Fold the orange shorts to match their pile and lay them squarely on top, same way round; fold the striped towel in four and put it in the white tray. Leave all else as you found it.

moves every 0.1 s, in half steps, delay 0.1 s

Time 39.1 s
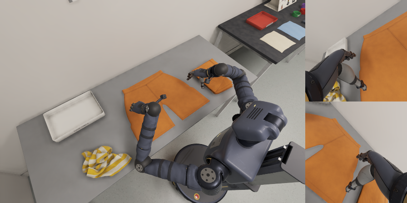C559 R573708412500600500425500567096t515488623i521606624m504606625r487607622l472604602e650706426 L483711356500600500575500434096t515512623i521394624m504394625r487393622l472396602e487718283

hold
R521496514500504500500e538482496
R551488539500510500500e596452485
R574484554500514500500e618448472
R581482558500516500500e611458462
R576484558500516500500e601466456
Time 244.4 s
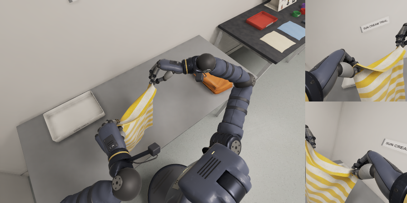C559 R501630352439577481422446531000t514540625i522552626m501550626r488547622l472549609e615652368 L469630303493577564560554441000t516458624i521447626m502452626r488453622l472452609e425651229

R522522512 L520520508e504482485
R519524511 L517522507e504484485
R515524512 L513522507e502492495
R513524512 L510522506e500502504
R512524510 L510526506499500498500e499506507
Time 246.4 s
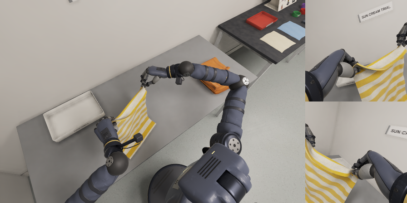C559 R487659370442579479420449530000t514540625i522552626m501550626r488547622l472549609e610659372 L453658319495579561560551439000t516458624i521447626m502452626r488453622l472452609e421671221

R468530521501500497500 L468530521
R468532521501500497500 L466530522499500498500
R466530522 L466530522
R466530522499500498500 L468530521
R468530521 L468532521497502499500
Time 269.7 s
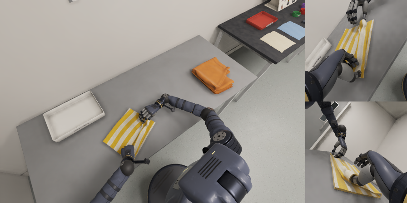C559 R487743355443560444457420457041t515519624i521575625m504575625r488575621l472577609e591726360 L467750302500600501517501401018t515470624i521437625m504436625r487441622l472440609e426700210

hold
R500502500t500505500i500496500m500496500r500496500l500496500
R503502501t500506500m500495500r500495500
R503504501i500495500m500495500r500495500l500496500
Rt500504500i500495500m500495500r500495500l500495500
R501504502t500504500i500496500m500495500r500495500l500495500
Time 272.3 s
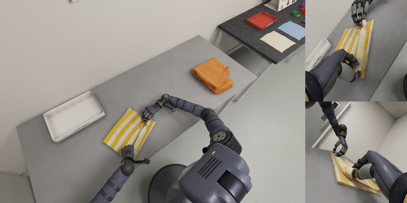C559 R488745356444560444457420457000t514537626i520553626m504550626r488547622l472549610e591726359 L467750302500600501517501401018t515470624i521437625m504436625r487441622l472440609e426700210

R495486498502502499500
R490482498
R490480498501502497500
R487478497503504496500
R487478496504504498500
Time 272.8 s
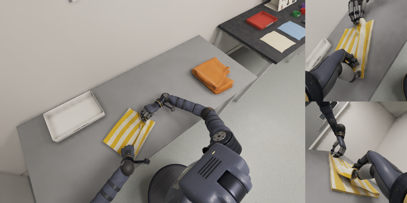C559 R486741356443562446455422457000t514537626i520553626m504550626r488547622l472549610e591725360 L467750302500600501517501401018t515470624i521437625m504436625r487441622l472440609e426700210

R485480496503504496500
R482480496503502496500
R480480496504502498500
R478480496503502496500
R476480497503502496500e487486513
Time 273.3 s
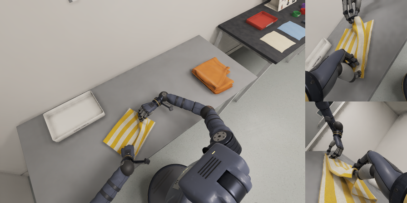C559 R481735355444565449452424456000t514537626i520552626m504550626r488547622l472549610e589723362 L468750302500600501517501401018t515470624i521437625m504436625r487441622l472440609e426700210

R475480495503502496500
R475480495503502496500
R474480493504502498500
R472480494504502498500
R471482492503502496500
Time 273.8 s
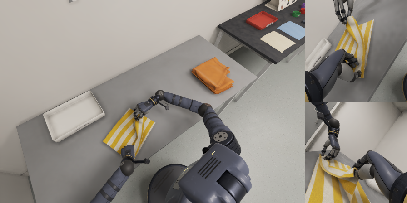C559 R473730353445568452449427455000t514537626i520552626m504550626r488547622l472549610e584720365 L467750302500600501517501401018t515470624i521437625m504436625r487441622l472440609e426701210

R471486492503502496500
R472484494503502496500
R470486495503502496500
R470488493504502498500
R471490492504502498500
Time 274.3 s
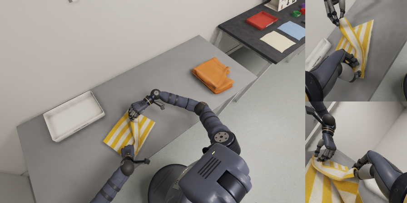C559 R465726352447571454446430454000t514537626i520552626m504550626r488547622l472549610e577717366 L467750302500600501517501401018t515470624i521437625m504436625r487441622l472440609e426701210

R474492493503502496500
R475494495
R475494495502500499500
R478494496504500498500
R482496496504502498500
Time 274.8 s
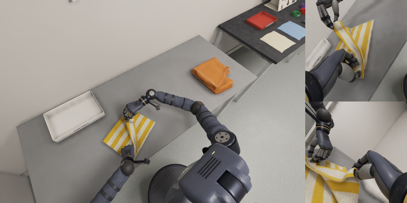C559 R458724350448574457444433452000t514537626i520552626m504550626r488547622l472549610e570716366 L467750302500600501517501401018t515470624i521437625m504436625r487441622l472440609e426701210

hold
R497500499
hold
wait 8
R505500502497500499500
R512502505496498496500e509494504
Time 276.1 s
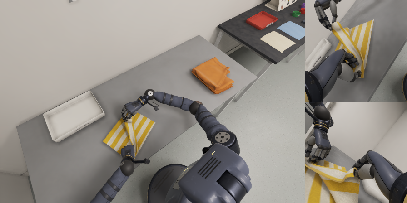C559 R458724350448574457443433453000t514537626i520552626m504550626r488547622l472549610e570716366 L467750302500600501517501401018t515470624i521437625m504436625r487441622l472440609e426701210

R515504508496498496500e512492505
R517504507494500496500
R519506506493500495500
R520506508493498495500
R520508508493498495500
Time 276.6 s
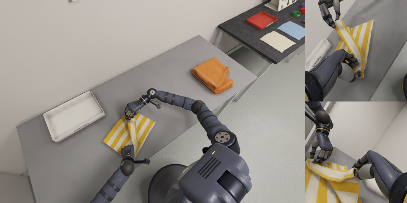C559 R463726352452573452441433456000t514537626i520552626m504550626r488547622l472549610e573715367 L467750302500600501517501401018t515470624i521437625m504436625r487441622l472440609e426700210

R521510507493498495500
R524510508493498495500
R524510508492500493500
R524510508492500493500
R524512508490498494500
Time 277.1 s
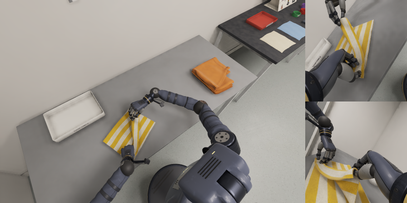C559 R470728354457572446437433461000t514537626i520552626m504550626r488547622l472549610e578716367 L467750302500600501517501401018t515470624i521437625m504436625r487442622l472440609e426700210

R524512508490498494500
R524512508492498493500
R526514507492498493500
R525516505490498494500
R525516505489498492500
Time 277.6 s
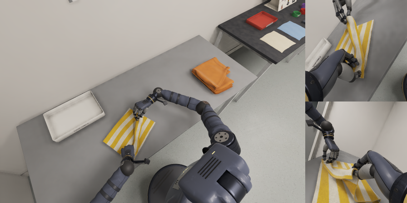C559 R477732355462570439434433466000t514537626i520552626m504550626r488547622l472549610e582717366 L467750302500600501517501401018t515470624i521437625m504436625r487442622l472440609e426700210

R525514505491498491500
R525516505492498493500
R522516504490498494500e513498500
R521516503489500492500
R522516504491500491500
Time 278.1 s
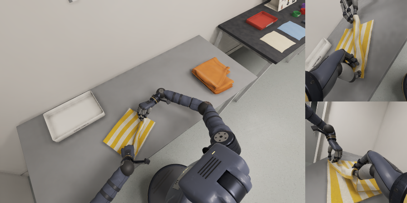C559 R484736356467566432429435471000t514537626i520552626m504550626r488547622l472549610e585717366 L467750302500600501517501401018t515470624i521437625m504436625r487442622l472440609e426700210

R521516503491500491500
R521516501491500491500
R519516502491498491500
R519516502494500492500
R516516501494500492500
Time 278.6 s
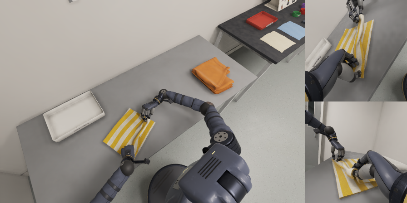C559 R489740357473563427424439476000t514537625i520552626m504550626r488547622l472549610e589718366 L467750302500600501517501401018t515470624i521437625m504436625r487442622l472440609e426700210

R516516501492500493500
R513516500492500493500
R513514500494500492500
R512512501495500494500
R509510500496500496500
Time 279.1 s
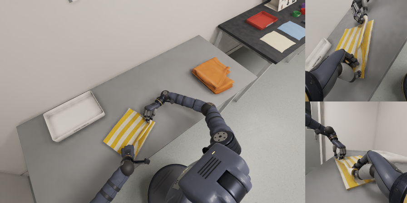C559 R493744357477560423420443480000t514537625i520553626m504551626r488547622l472549610e590719365 L467750302500600501517501401019t515470624i521437625m504436625r487442622l472440609e426700210

R506506499
hold
hold
hold
L498486501
L495470503
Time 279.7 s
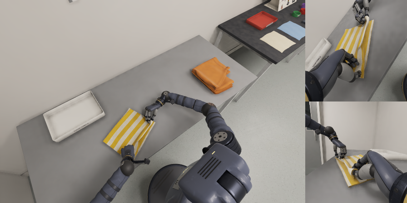C559 R494745356477559423420444480000t514537625i520553626m504551626r488547622l472549610e591719365 L467750302500600501517501401019t515470624i521437625m504436625r487442622l472440609e425700211

L495464507i500501500
R500500500 L493462513t500503501i500496500m500497500r500491500l500491500
L491470518
L488480526
L485486541
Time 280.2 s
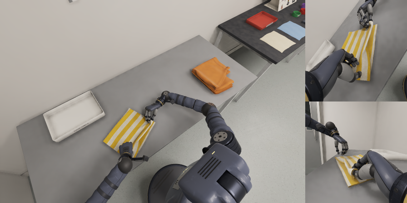C559 R494745357477559423420444480000t514537625i520553626m504551626r488547622l472549610e591719365 L465741305500600501517501401025t515473625i521433625m504433626r487434622l472432609e424696214

L484486553t500501500
L485488564
L485492568
L488494569500500500500e506490560
L492496569
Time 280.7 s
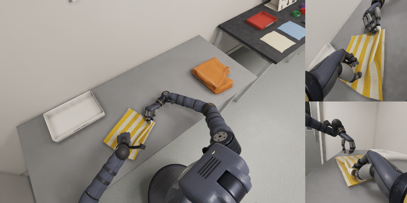C559 R494745357477559423420444480000t514537625i520553626m504551626r488547622l472549610e591719365 L461738321500600500517500401026t515474625i521433625m504433626r487433622l472431609e425695229

L500500567
L506506566
L510508564
L512512563
L512514555
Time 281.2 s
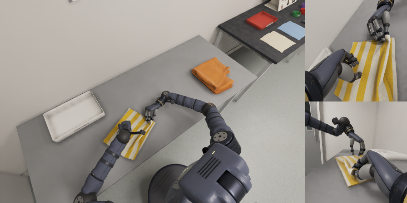C559 R494745356477559423420444480000t514537625i520553626m504551626r488547622l472549610e591719365 L463740342500600500517500401026t515474625i521433625m504433626r487433622l472431609e430696245

L510516542
L508520529
L504526521
L502532513
L501532506
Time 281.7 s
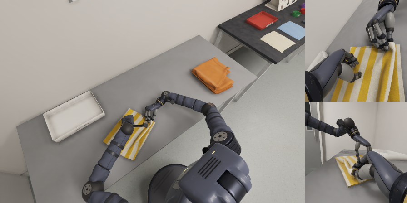C559 R494745357477559423420444480000t514537625i520553626m504551626r488547622l472549610e591719365 L464745349500600500517500401026t515474625i521433625m504433626r487433622l472431609e434699252

L501520502
L500508500
L500500500
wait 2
L500502500
L500504500
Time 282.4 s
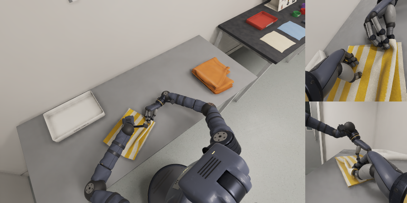C559 R494745357477559423420444480000t514537625i520553626m504551626r488547622l472549610e591719365 L464749350500600500517500401026t515474625i521433625m504433626r487433622l472431609e435701252

L500506500
L500504500
L500506500
L500506500
Lm501499500
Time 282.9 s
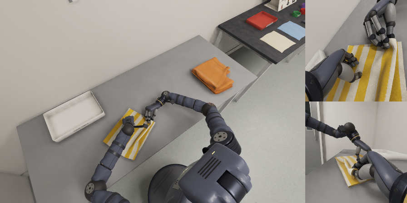C559 R494745356477559423420444480000t514537625i520553626m504551626r488547622l472549610e591719365 L464750350500600501517501401026t515474625i521433625m504433625r487433622l472431609e435701252

L500506500
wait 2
Lt500500499
Li501500500
hold
Lt500499500m499499500
Rm500492496
R498500501t503517494i500492497m500498498r499505500l499505500 Li500499500
R496500500t502501497i501507500m500509499r500510500l499514501 Lm500499501
R495500498t501490499i501512500m500515499r499522502l499521501
